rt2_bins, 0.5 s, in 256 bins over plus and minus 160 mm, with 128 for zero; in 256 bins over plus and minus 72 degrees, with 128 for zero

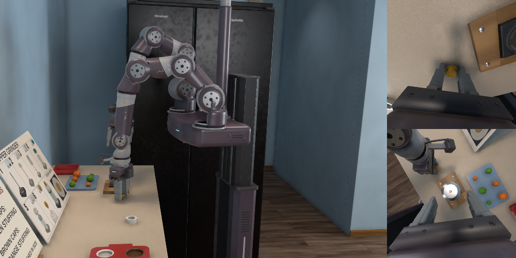R 369 -70 1063, 19 34 -92, 87 -50 0, 72. L 378 88 897, -1 0 -100, -68 -74 1, 33. Base. Camera 608 1653 1456, -31 -93 -18, -95 31 4

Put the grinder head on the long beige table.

0 134 142 97 128 127 128 60 128 128 128 128 128 128 147 128 128 128
